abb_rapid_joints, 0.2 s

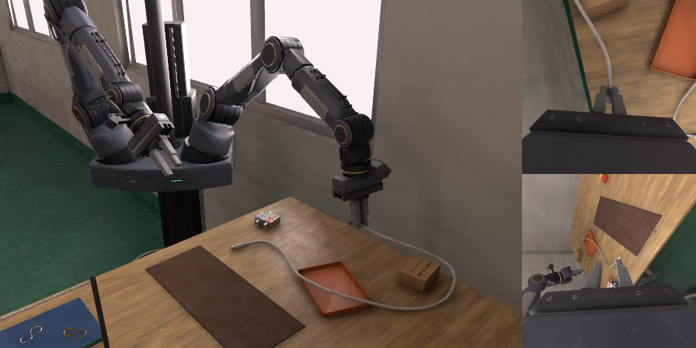R joints -42 33 -8 107 -25 0 77, 495 121 202, 55 56 -62, -13 -68 -73, 26. L joints 28 43 -10 59 -12 56 -5, 536 568 68, 13 11 -99, 44 -90 -4, 9. Torso joints 432. Camera 1494 346 632, -91 -1 -41, -1 100 -2
T_ROB_R: MoveAbsJ [-41.8,33.2,-7.7,107.4,-24.9,0.5,77.0], vmax, fine, tool0;
T_ROB_R: g_MoveTo 25.8;
T_ROB_L: MoveAbsJ [28.5,43.4,-10.3,59.5,-12.0,56.5,-5.1], vmax, fine, tool0;
T_ROB_L: g_MoveTo 9.4;
Set_torso [432.0];

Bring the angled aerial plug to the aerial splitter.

T_ROB_R: MoveAbsJ [-47.7,35.0,-14.3,109.0,-22.2,-6.5,78.5], vmax, fine, tool0;
T_ROB_L: MoveAbsJ [26.1,39.8,-12.0,59.7,-14.3,53.2,-3.3], vmax, fine, tool0;
T_ROB_L: g_MoveTo 0.0;
